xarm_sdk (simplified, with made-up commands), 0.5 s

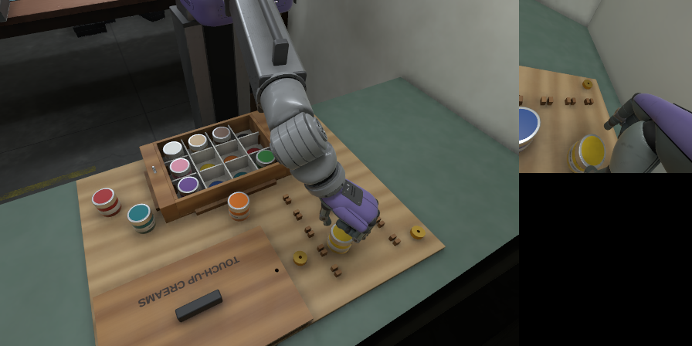R 868 -113 887, -1 0 -100, 71 70 0, 33, tips 15 12 122, 15 83 123, 7 36 87, -9 31 78, -18 32 70. Base. Camera 1060 -397 1384, -59 30 -75, 45 89 0
arm.set_servo_cartesian([868.1, -112.8, 887.2, -179.9, -0.4, 134.5])
arm.set_gripper_position(298)
arm.move_thumb(15.3, 11.9, 121.9)
arm.move_index(15.2, 83.0, 122.9)
arm.move_middle(6.7, 36.0, 86.5)
arm.move_ring(-8.7, 31.2, 77.9)
arm.move_little(-18.4, 32.3, 70.1)
base.move(0.0, 0.0, 0.0)

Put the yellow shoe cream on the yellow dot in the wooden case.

arm.set_servo_cartesian([867.9, -113.8, 876.5, -180.0, -0.2, 134.4])
arm.set_gripper_position(297)
arm.move_thumb(15.2, 12.1, 121.9)
arm.move_index(15.2, 81.5, 122.9)
arm.move_middle(6.7, 36.1, 86.6)
arm.move_ring(-8.7, 30.8, 76.7)
arm.move_little(-17.8, 31.8, 70.2)
base.move(-0.1, -0.2, 0.0)
